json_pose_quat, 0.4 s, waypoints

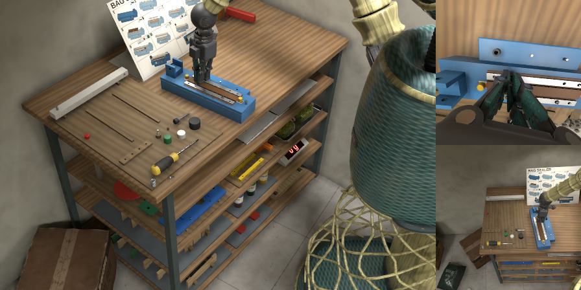R 630 -425 82, 4 5 -100, -70 71 0, 7. Base. Camera 601 1131 1276, -1 -71 -70, -100 1 0
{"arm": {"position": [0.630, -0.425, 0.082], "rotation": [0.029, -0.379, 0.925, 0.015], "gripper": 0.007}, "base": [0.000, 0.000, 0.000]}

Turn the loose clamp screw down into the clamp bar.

{"arm": {"position": [0.632, -0.431, 0.082], "rotation": [0.025, 0.082, 0.996, 0.001], "gripper": 0.000}}
